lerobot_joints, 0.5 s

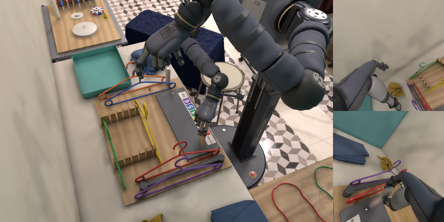R joints 39 6 -100 96 -14 -61 74, 354 180 161, 23 19 -96, 73 62 29, 19, tips 16 30 124, 24 64 125, 6 65 125, -10 43 56, -22 41 51. L joints 97 48 -63 101 72 -98 48, 562 228 626, 0 0 -100, -100 0 0, 96, tips 15 12 123, 23 -106 124, 6 -106 125, -10 -40 66, -21 -39 59. Torso joints 921. Base. Camera 752 750 1111, -23 -59 -77, -93 37 0
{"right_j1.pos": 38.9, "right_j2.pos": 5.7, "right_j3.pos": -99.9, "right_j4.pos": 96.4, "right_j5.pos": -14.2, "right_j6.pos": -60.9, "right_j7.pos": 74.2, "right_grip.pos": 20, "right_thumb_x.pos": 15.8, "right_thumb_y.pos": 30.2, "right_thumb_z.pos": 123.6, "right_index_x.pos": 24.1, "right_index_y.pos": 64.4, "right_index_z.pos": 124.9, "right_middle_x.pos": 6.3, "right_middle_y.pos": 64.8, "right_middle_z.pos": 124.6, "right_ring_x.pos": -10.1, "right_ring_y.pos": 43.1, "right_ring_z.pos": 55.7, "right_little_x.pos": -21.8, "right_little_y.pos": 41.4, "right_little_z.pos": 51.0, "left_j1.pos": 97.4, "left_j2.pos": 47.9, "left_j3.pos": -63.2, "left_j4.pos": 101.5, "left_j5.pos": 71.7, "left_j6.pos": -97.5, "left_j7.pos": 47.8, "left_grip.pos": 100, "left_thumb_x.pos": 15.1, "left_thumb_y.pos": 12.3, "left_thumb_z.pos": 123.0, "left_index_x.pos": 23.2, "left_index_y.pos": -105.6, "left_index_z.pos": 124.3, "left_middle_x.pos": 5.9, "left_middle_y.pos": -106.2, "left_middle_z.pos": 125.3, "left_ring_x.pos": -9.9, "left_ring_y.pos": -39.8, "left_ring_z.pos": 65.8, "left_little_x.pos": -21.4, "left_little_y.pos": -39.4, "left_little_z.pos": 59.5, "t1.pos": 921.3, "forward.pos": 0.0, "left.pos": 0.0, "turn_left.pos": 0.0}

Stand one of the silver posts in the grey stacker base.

{"right_j1.pos": 37.1, "right_j2.pos": 6.0, "right_j3.pos": -100.6, "right_j4.pos": 96.1, "right_j5.pos": -17.2, "right_j6.pos": -60.8, "right_j7.pos": 75.2, "right_grip.pos": 5, "right_thumb_x.pos": 17.2, "right_thumb_y.pos": 50.2, "right_thumb_z.pos": 116.6, "right_index_x.pos": 22.6, "right_index_y.pos": 54.4, "right_index_z.pos": 121.9, "right_middle_x.pos": 6.0, "right_middle_y.pos": 56.5, "right_middle_z.pos": 120.9, "right_ring_x.pos": -10.3, "right_ring_y.pos": 43.4, "right_ring_z.pos": 55.5, "right_little_x.pos": -21.4, "right_little_y.pos": 41.4, "right_little_z.pos": 51.1, "left_j1.pos": 97.4, "left_j2.pos": 47.9, "left_j3.pos": -63.2, "left_j4.pos": 101.5, "left_j5.pos": 71.7, "left_j6.pos": -97.5, "left_j7.pos": 47.8, "left_grip.pos": 100, "left_thumb_x.pos": 15.1, "left_thumb_y.pos": 12.0, "left_thumb_z.pos": 123.1, "left_index_x.pos": 23.1, "left_index_y.pos": -105.7, "left_index_z.pos": 124.2, "left_middle_x.pos": 6.0, "left_middle_y.pos": -106.2, "left_middle_z.pos": 125.3, "left_ring_x.pos": -10.1, "left_ring_y.pos": -40.3, "left_ring_z.pos": 66.0, "left_little_x.pos": -21.2, "left_little_y.pos": -39.5, "left_little_z.pos": 59.4, "t1.pos": 921.4, "forward.pos": 0.1, "left.pos": 0.0, "turn_left.pos": 0.0}
